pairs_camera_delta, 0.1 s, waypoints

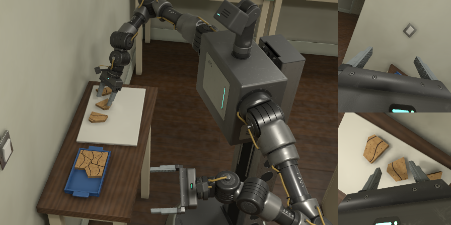R -298 -62 2027, -39 86 34, -65 -51 56, 73. L -42 224 1271, -100 4 0, -4 -91 42, 110. Camera 1325, 4 -76 -64

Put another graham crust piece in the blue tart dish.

R: position x=-1 y=+16 z=+13 rotation rx=+0.4 ry=+0.5 rz=+0.2 | L: position x=+0 y=+0 z=+0
